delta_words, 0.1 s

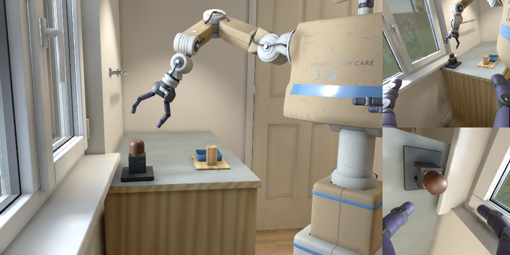R -164 159 1214, -56 83 7, -81 -52 -28, 93, tips 0 -55 146, 0 54 147. L 381 67 708, -77 7 63, 63 18 75, 126, tips 0 75 146, 0 -74 147. Base. Camera 389, 0 16 99, 100 0 0

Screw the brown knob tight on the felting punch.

done
